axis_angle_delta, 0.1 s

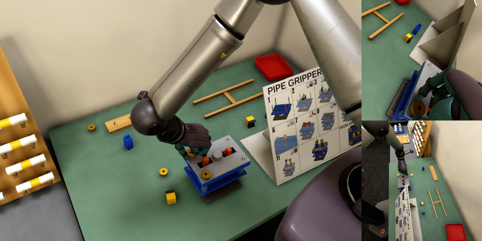R 447 87 128, 1 0 -100, -20 -98 0, 7, tips 12 31 124, 22 62 125, 6 43 66, -10 40 58, -21 40 53. Camera 64 432 807, 53 -43 -73, -63 -78 0

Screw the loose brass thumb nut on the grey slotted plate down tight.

position: 0.1 0.0 -0.1; rotation: 0.00 0.01 -1.00 37.0; gripper: 0.0; thumb: 0.5 1.5 -0.4; index: -0.3 -1.4 -0.5; middle: 0.0 0.0 -0.2; ring: 0.0 0.1 -0.1; little: 0.0 0.1 -0.1
